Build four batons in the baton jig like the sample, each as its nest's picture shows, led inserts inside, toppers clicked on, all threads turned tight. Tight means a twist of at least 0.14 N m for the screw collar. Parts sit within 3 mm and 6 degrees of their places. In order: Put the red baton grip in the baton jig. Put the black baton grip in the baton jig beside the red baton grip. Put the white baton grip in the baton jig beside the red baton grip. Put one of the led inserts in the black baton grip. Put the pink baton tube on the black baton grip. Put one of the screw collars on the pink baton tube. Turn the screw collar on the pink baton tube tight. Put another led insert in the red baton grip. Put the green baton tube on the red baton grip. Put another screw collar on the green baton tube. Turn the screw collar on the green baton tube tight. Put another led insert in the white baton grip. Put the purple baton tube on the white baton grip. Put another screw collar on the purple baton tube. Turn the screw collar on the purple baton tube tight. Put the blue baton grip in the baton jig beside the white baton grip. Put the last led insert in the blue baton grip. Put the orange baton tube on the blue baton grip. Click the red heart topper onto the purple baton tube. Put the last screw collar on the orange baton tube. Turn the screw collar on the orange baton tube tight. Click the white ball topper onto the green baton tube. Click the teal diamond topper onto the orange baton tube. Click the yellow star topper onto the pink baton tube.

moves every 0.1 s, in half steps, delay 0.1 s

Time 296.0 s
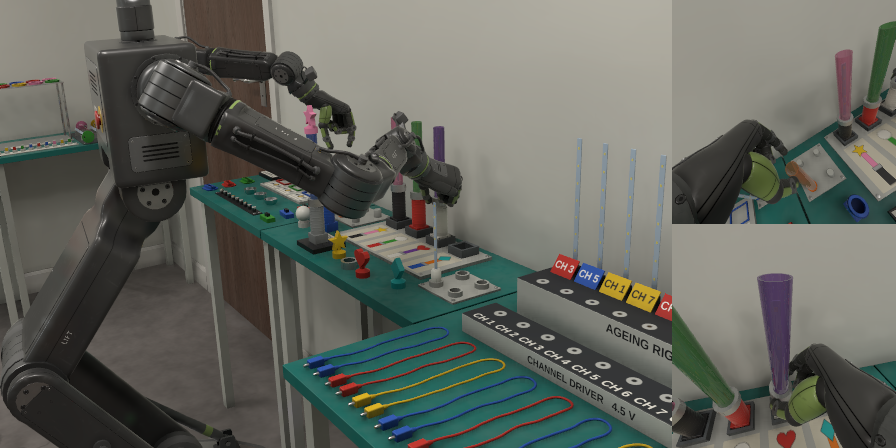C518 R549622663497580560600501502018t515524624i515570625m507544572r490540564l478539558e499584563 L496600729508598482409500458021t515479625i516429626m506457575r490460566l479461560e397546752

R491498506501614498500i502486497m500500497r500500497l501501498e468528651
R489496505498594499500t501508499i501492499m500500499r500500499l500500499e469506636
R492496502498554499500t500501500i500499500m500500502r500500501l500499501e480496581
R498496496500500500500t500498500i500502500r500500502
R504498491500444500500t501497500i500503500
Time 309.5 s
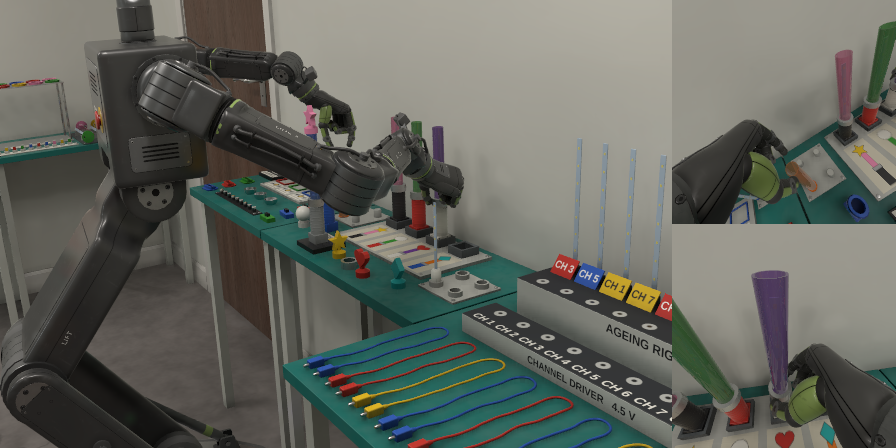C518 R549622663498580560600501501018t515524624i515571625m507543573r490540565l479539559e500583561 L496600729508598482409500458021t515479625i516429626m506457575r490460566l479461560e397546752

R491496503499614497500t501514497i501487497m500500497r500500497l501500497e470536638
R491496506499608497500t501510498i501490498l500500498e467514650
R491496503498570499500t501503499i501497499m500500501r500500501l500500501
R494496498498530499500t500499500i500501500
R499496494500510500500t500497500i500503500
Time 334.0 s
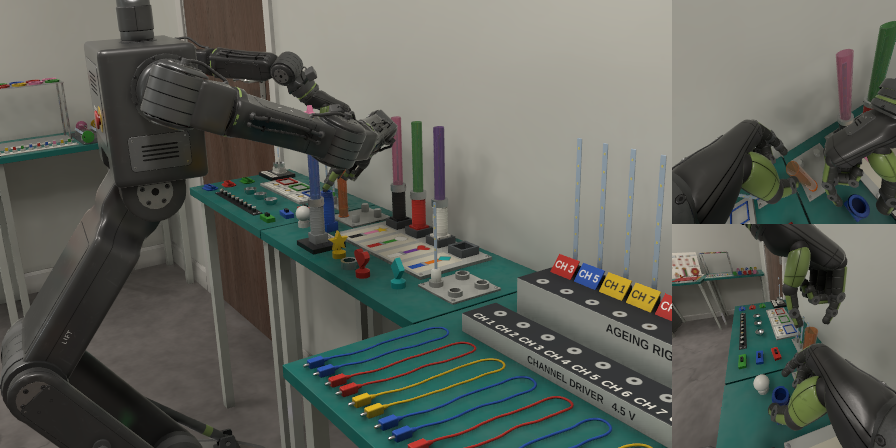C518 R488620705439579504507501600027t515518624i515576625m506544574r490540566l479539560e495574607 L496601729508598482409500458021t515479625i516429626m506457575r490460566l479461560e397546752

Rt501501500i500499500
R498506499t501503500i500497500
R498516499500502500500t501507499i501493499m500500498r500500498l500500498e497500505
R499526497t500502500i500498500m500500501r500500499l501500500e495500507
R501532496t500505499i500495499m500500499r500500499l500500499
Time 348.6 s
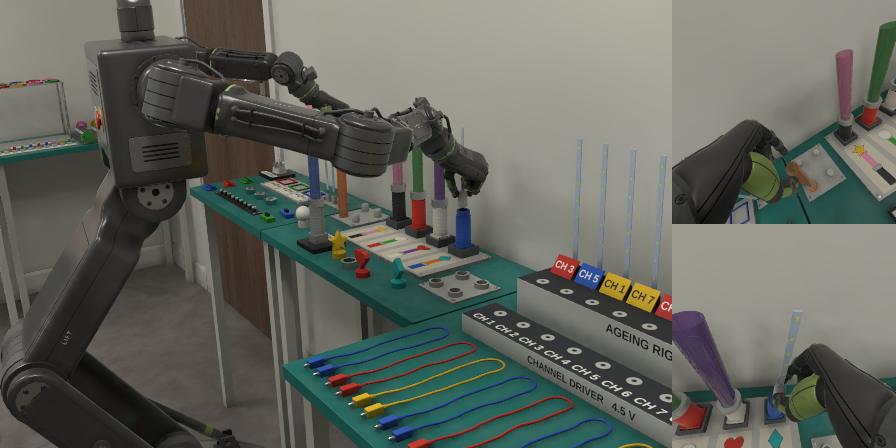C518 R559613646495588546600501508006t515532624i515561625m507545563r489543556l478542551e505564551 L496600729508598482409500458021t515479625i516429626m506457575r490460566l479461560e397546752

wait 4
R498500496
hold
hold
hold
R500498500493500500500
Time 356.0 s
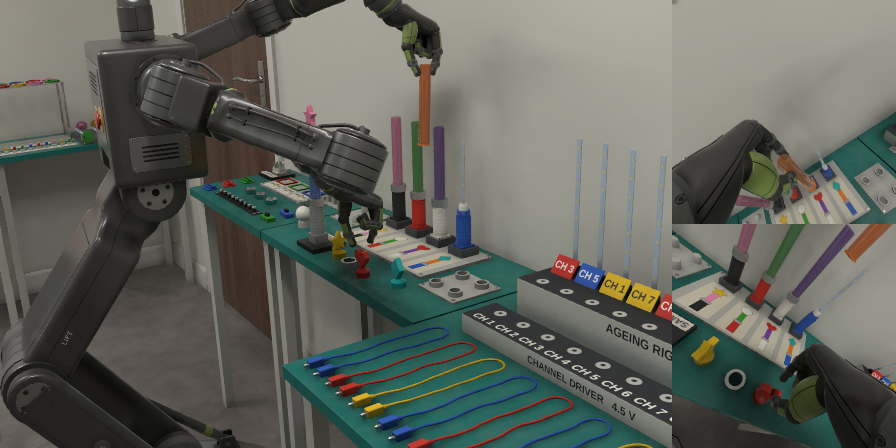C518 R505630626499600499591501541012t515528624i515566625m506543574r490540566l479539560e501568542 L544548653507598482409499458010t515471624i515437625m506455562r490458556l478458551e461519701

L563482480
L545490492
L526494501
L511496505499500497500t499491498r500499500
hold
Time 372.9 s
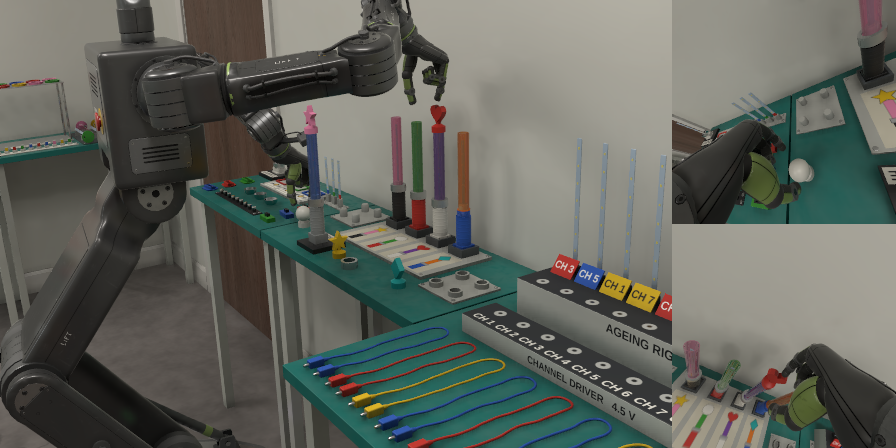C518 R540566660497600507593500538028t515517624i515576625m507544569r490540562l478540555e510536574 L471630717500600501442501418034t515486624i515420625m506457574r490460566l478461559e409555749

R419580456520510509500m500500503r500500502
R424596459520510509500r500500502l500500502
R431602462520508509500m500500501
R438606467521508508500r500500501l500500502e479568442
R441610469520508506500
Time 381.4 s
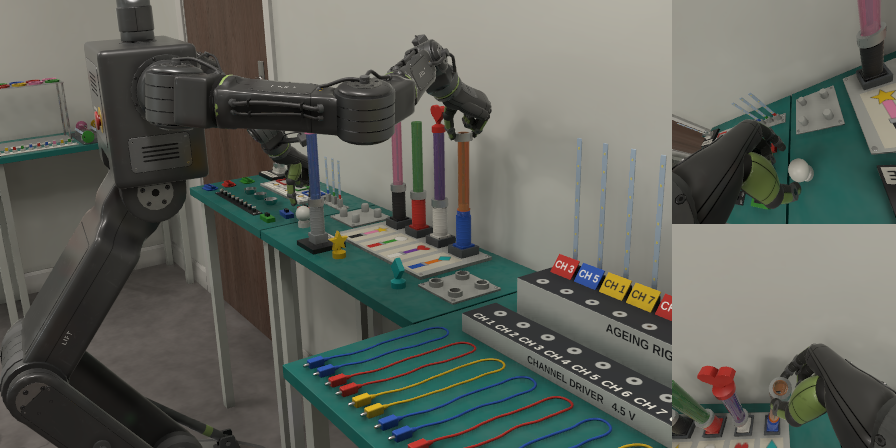C518 R560582645492587549599499516017t515525624i515569625m507545562r490543556l478542551e507550548 L472630716500600501442501418034t515486624i515420625m506457574r490460566l478461559e409555749

R497508501512500504500
hold
R498500499503500499500
hold
hold
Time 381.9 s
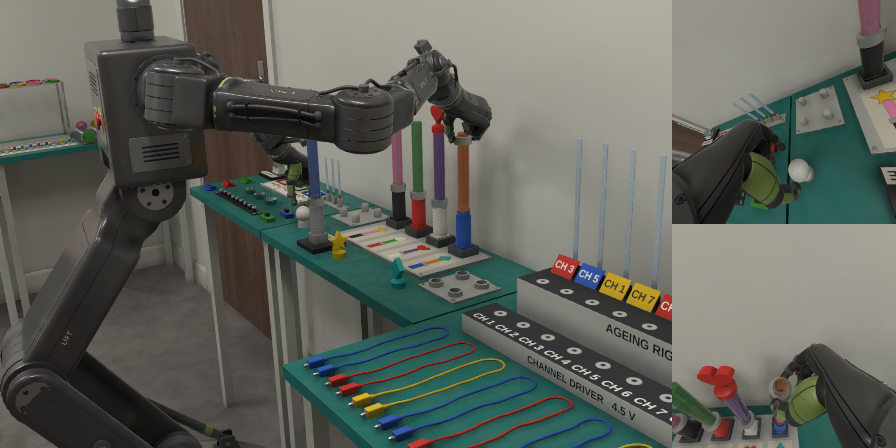C518 R560584646491582556599500516017t515525624i515569625m507545562r490543556l478542551e506553546 L472630716500600501442501418034t515486624i515420625m506457574r490460566l478461559e409555749

R498510499
R500526500e501504503
R500550500
R498568499
R497584498
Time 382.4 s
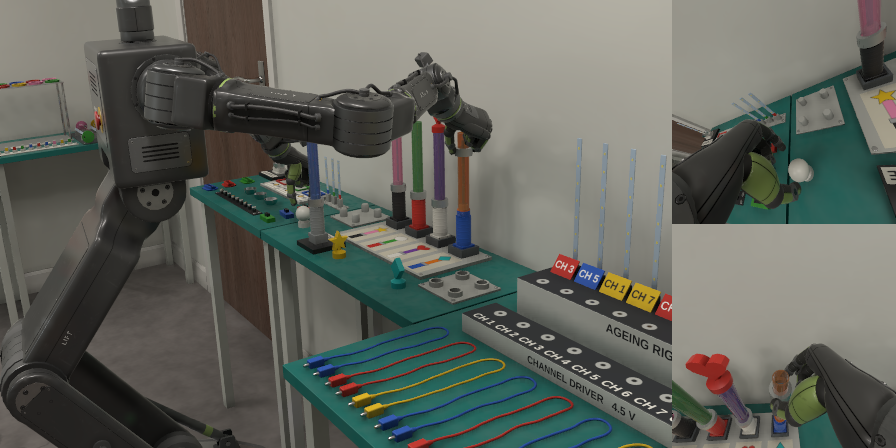C518 R560592646491583556599500516017t515525624i515569625m507545562r490543556l478542551e506555546 L472630716500600501442501418034t515486624i515420625m506457574r490460566l478461559e409555749

R498586499
R498584499
R498576499
R498556499e496522509
R498534499
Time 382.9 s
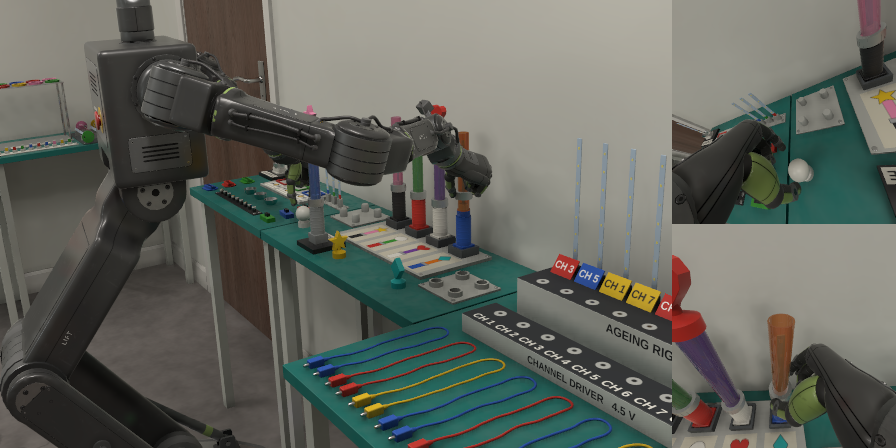C518 R560613646491583556599500517017t515525624i515569625m507545562r490543556l478542551e504566547 L472630716500600501442501418034t515486624i515420625m506457574r490460566l478461559e409555749

R498514499
hold
hold
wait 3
R497500498
R497504498499500502500
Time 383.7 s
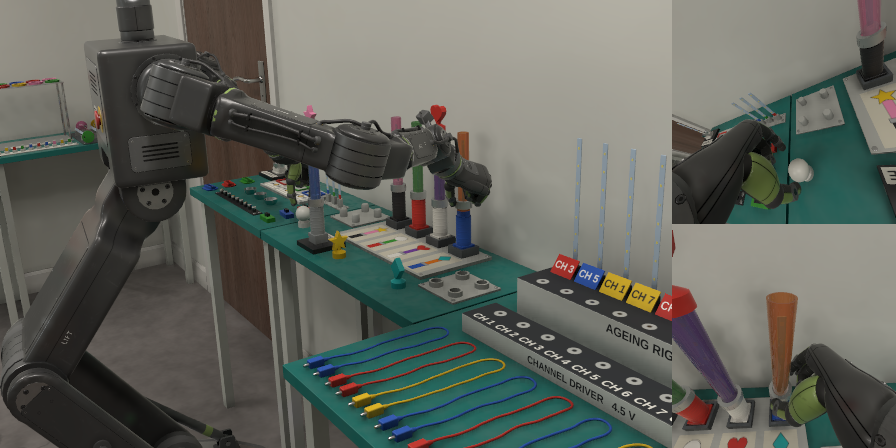C518 R560618646491583556599500516017t515525624i515569625m507545562r490543556l478542551e503568548 L472630716500600501442501418034t515486624i515420625m506457574r490460566l478461559e409555749

R497506498
R498506499
R498508499
R498506499
hold
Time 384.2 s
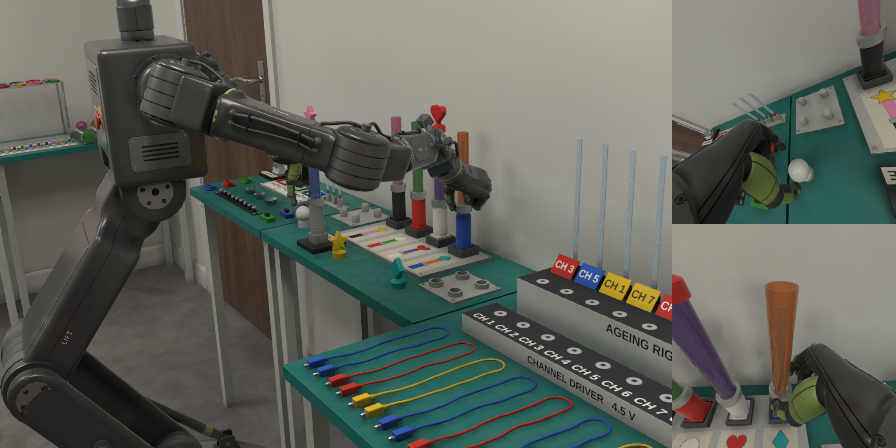C518 R559620646490583555599501516017t514525624i515569625m507545562r490543556l478542551e503569548 L472630716500600501442501418034t515486624i515420625m506457574r490460566l478461559e409555749

hold
R494500498500530500500
R493500500499560502500t502512497i502488497
R492498502500574500500i502489497
R492498502501578498500e499534560
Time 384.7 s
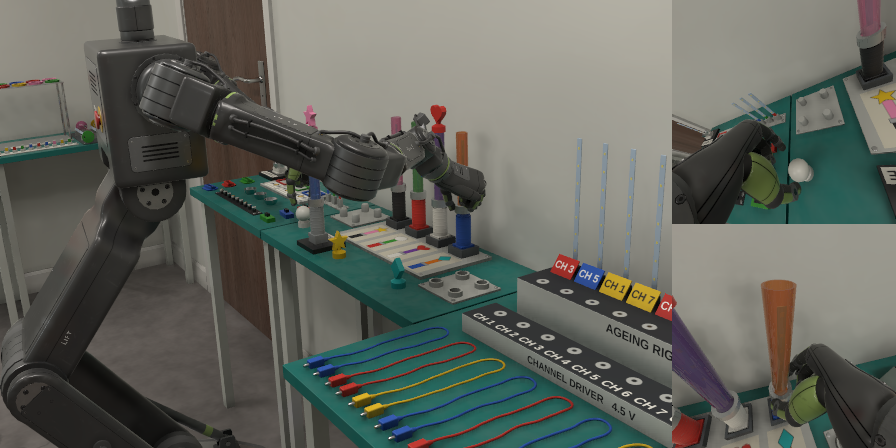C518 R559621646502583556600501495017t514525624i515569625m507545562r490543556l478542551e502573550 L472630716500600501442501418034t515486624i515420625m506457574r490460566l478461559e409555749

R491498503501580498500t502513497i501487497
R492496504500580500500t502514497
R492498504500582500500
R492498504498580499500t502512497i501489497e493510615
R492498504498558499500t501505499i501495499
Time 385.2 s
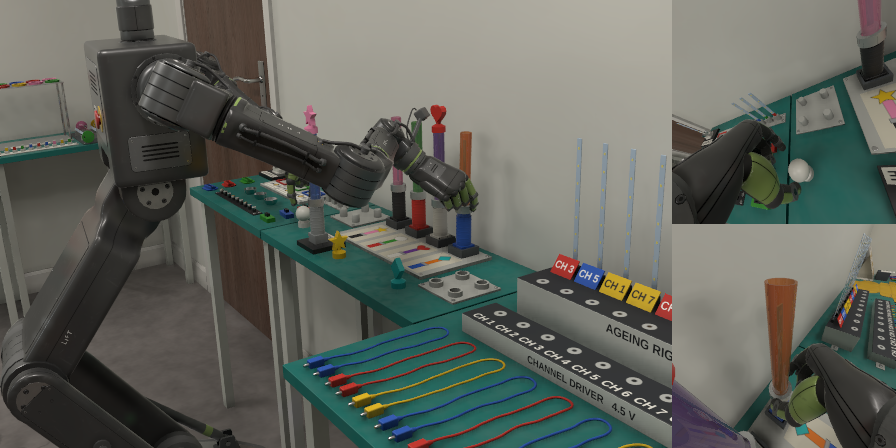C518 R559621646542583537566501425017t515525624i515569625m507545562r490543556l478542551e501581571 L472630717500600501442501418034t515486624i515420625m506457574r490460566l478461559e410555749

R494496501500526500500t500499500i500501500
R502500494508478491500t500497500i500503500
R508506489518432481500t500496500i500503500
R506506485516408484500e498492348
R504500488508398496500e493478366
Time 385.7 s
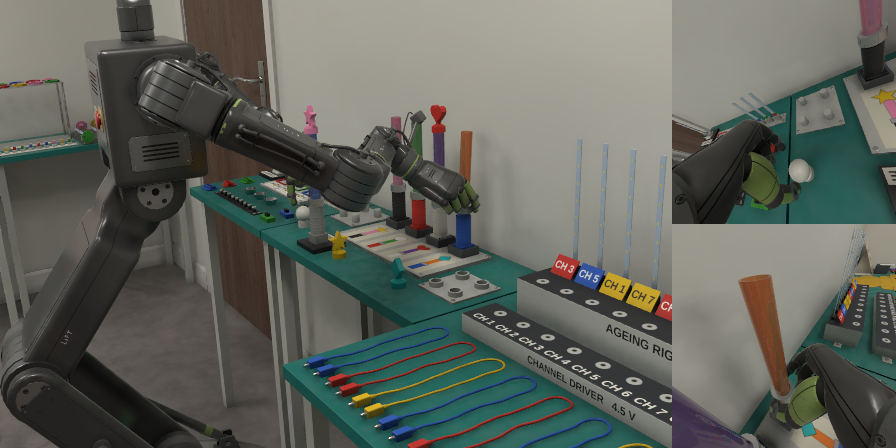C518 R560621646545578544570501428022t514522624i515572625m507545562r490543556l478542551e500583569 L472630717500600501442501418034t515486624i515420625m506457574r490460566l478461559e410555749

R505496496503404499500e494468401
R506496499503416499500m500499502r500499501l500499501
R506494499503430499500t501505500i500496500m500499512r500497511l501497509
R504492498503456499500
R502492497501484498500t501501500i500498500
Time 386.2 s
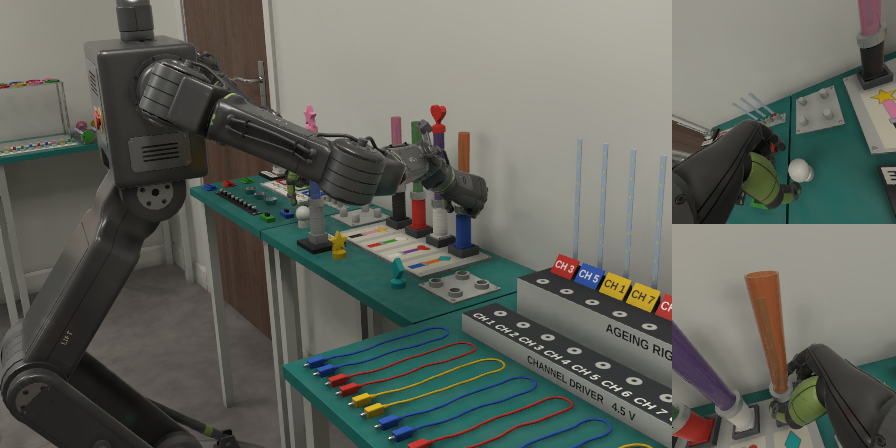C518 R560622646496575566600501504020t515522624i515571625m507543570r490540562l478539556e501573546 L472630717500600501442501418034t515486624i515420625m506457574r490460566l478461559e409555749

R496496499500520500500t501504499i501496499m500500501r500500501
R491498499500548500500t501509498i501490498m500500497r500500497l500501498e487544518
R490498500501560498500t501514497i501487497l501500497e489546534
R492496502501562498500m500500497r500500497l501501497e492542546
R493496503501562498500t501514497i501487497m500500497r500500497l501501498
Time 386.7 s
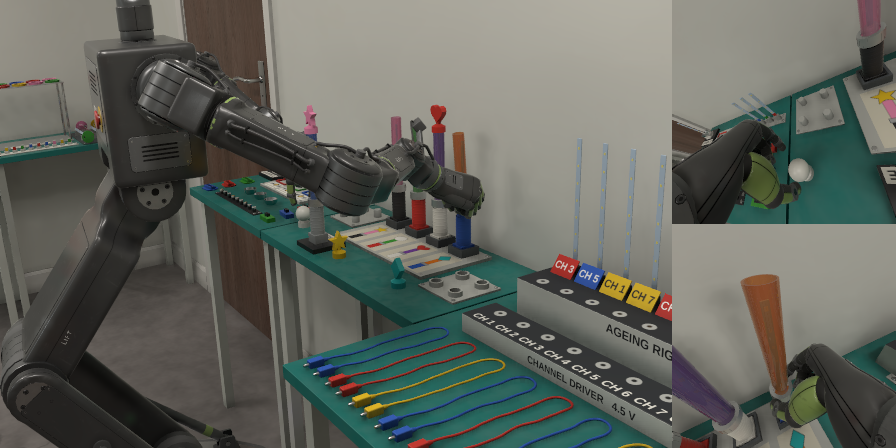C518 R559622646516575564597501474017t514524624i515569625m507544571r490540563l479539557e499578549 L471630716500600501442501418034t515486624i515420625m506457574r490460566l478461559e409555749

R493496503500560500500t502513497m500500497r500500497l500500498
R495496504500570500500m500500497r500500497l500500498e499526592
R494498505498588499500m500500497r500501497l500500498
R491496506498578499500t501507499i501493499m500500499r500500499l500500499
R491496506498544499500t499500500i501500500m500500502r500500502l500500501
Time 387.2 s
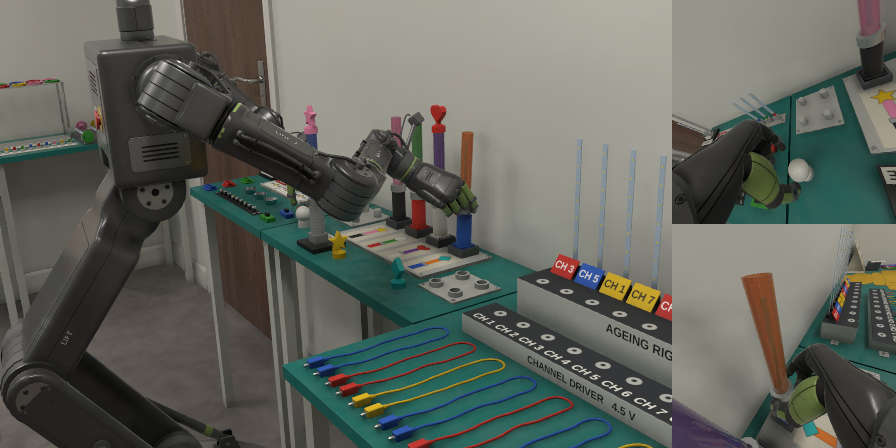C518 R559621646553575540560501420017t515524624i515569625m507544566r490541559l479540554e498587571 L472630716500600501442501418034t515486624i515420625m506457574r490460566l478461559e410555749

R499498497500494500500t500498500i500502500
R504498491500444500500t500497500i500503500e512488413
R507498486500412500500e514472368
R508498489502400501500e504470369
R506500495501402503500t500499500e495470394
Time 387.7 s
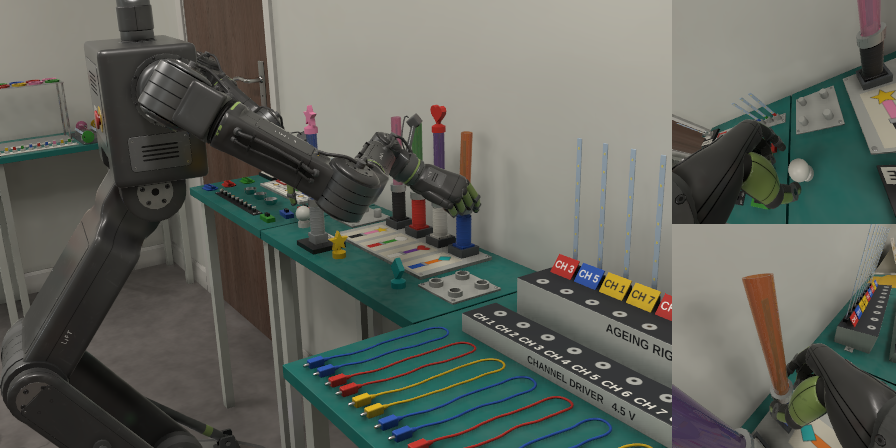C518 R559621646541575552578500437022t514521624i515573625m507544569r490540561l478540555e499585563 L472630716500600501442501418034t515486624i515420625m506457574r490460566l478461559e410555749

R504498498500414500500e501462428
R506494499501424498500t501501500i500499500m500500503r500500502l501499503
R504494498503446499500t501502500i500498500m499500505r500500505l501499505
R504490498504474498500t502507499i501493499m500500503r500500503l500500503
R497496498500506500500t501501500i500498500m500500503r500500502l500500502
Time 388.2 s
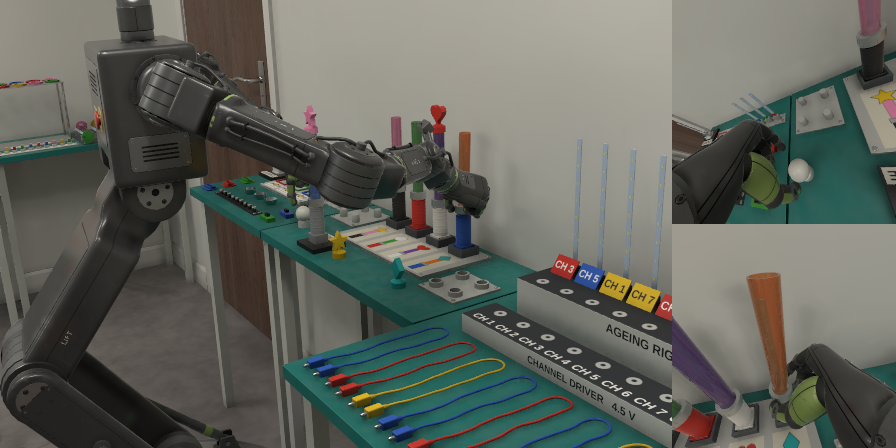C518 R560622646496575566600501505021t514521624i515572625m506544572r490540564l479539558e500575546 L472630717500600501442501418034t515486624i515420625m506457574r490460566l478461559e409555749

R491500499500538500500t501506499i501494499m500500501r500500499l500500499
R490498500500558500500t501511498i501489497m500500497r500500497l500500497e485548529
R493496500501562498500t501513498i501487497l501500497e490542542
R494496501501562498500i501487497m500500497r500500497l501501497
R493498503500560500500t501513497m500500497r500500497l501501498
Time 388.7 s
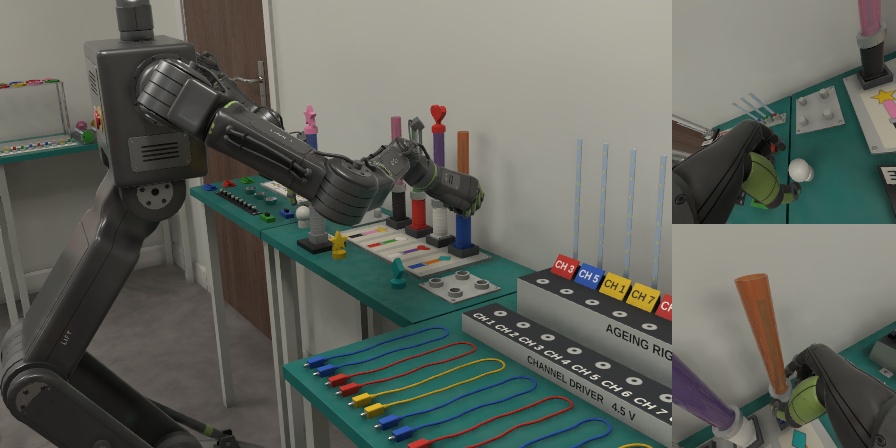C518 R559621646521575563595501468017t515524624i515569625m507544570r490540562l479539556e498582550 L471630717500600501442501418034t515486624i515420625m506457574r490460566l478461559e409555749

R493498503500564500500m500500497l500500498
R494498505500580500500m500500497r500500497l500500498e496524614
R493498507498586499500t501509498i501491498r500500498e492512634
R491496506498558499500t500502500i500497500m500500501r500500501l500500501e492504596
R494496501498516499500t500499500i500501500m500500502e497500529
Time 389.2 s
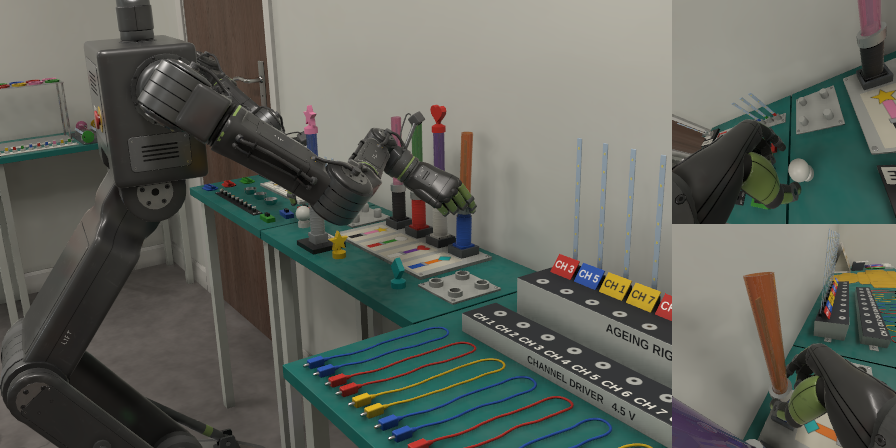C518 R559621646555575537555501416017t515524624i515569625m507544567r490540559l479540553e496590575 L472630717500600501442501418034t515486624i515420625m506457574r490460566l478461559e410555749

R503498492500464500500t500497500i500503500
R508498489500422500500e513486383
R509498487500402500500e513468363
R507500493499398502500e508454379
R505498496502408501500e508446411
